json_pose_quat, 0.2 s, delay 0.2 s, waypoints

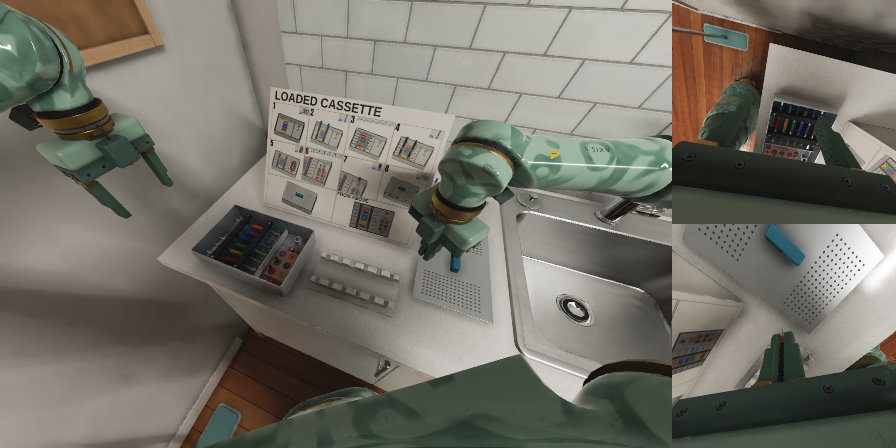R 330 -243 98, 1 -1 -100, -96 -29 -1, 3. L 508 253 191, 0 1 -100, 82 -57 -1, 78. Base. Head -13 50. Camera 138 -17 467, 63 -14 -77, -22 -97 0
{"right": {"position": [0.330, -0.243, 0.098], "rotation": [0.001, 0.805, -0.594, 0.007], "gripper": 0.003}, "left": {"position": [0.508, 0.253, 0.191], "rotation": [0.005, -0.886, -0.463, -0.001], "gripper": 0.078}, "base": [0.000, 0.000, 0.000], "head": [-0.225, 0.874]}

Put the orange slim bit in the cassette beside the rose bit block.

{"right": {"position": [0.378, -0.079, 0.088], "rotation": [-0.001, 0.911, -0.413, 0.000], "gripper": 0.000}, "left": {"position": [0.509, 0.253, 0.190]}, "base": [0.000, 0.000, 0.001], "head": [-0.223, 0.874]}
